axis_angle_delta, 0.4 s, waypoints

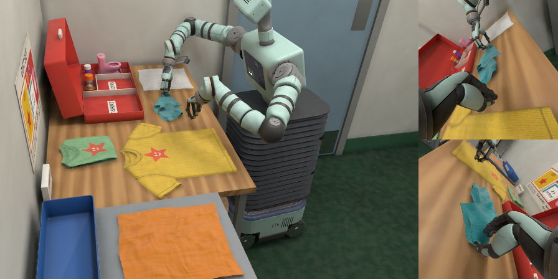R 496 -181 815, 0 -1 -100, 59 81 -1, 27, tips 13 20 104, 18 59 105, 3 59 105. L 469 122 842, 0 0 -100, -42 91 0, 0, tips 10 -38 102, 20 -40 105, 2 -42 106. Base. Camera 985 1469 1671, -34 -77 -55, -93 36 7

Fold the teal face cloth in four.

right position: -0.3 0.7 3.1; rotation: 0.00 0.01 -1.00 9.0; gripper: 3.0; thumb: 0.0 -0.1 0.0; index: 0.0 0.2 0.0; middle: 0.0 0.2 0.0
left position: 0.5 0.5 0.5; rotation: 0.01 0.14 0.99 0.9; gripper: 0.6; thumb: -0.1 0.8 0.1; index: 0.1 -0.8 0.1; middle: 0.0 -0.5 0.0
base: 0.0 0.0 0.0
